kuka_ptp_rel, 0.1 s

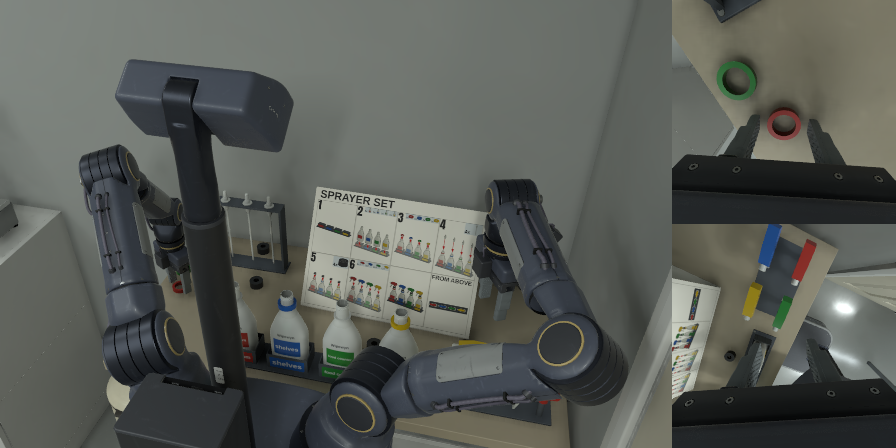R joints -71 -34 -58 109 -47 97 79, 299 -377 1138, 0 0 -100, -89 -46 0, 52. L joints 19 45 -7 85 -20 43 -39, 499 390 869, 0 0 -100, -50 -87 0, 56. Torso joints 571. Base. Camera -577 -304 1891, 80 20 -57, 24 -97 -1

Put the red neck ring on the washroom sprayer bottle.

L: PTP_REL {A1 0.02, A2 0.04, A3 -0.01, A4 0.03, A5 -0.01, A6 -0.07, A7 0.00}
